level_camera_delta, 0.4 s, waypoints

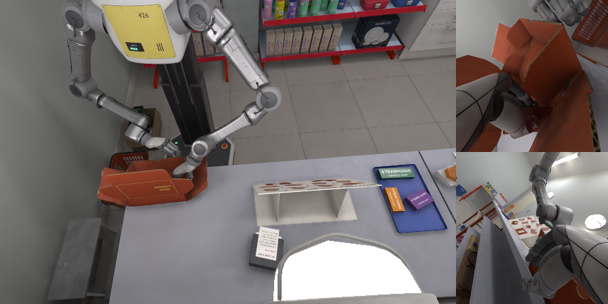R -347 1065 637, 52 72 -45, 75 -64 -15, 29, tips 15 28 134, 25 73 136, 6 74 135, -11 74 131. L -276 1051 458, 4 84 -54, 100 0 7, 0, tips 18 -44 133, 26 -56 134, 6 -57 134, -11 -57 130. Base. Camera 1886, -6 85 52, 100 7 0

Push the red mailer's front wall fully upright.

R500477483527503515500t500500500i500500500m500500500r500500500 L501504502501500500500t500466482i494520490m500508496r500503499 B500500500
